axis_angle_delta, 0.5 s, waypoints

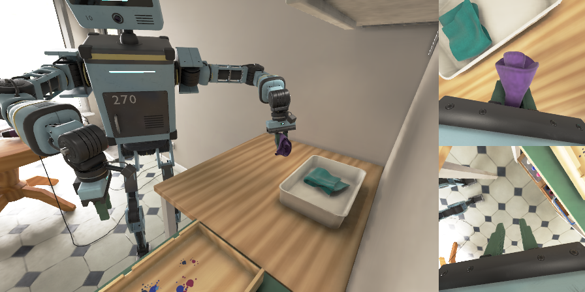R 566 -93 117, -9 1 -100, 100 -2 -9, 28. L 399 575 152, 19 12 -98, -27 -95 -17, 19. Base. Camera 1065 55 510, -86 30 -41, 32 95 2

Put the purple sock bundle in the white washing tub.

right position: 0.0 0.0 0.0
left position: 12.7 1.5 0.0; rotation: -0.12 -0.32 0.94 28.4; gripper: 1.4
base: 0.0 0.0 0.0
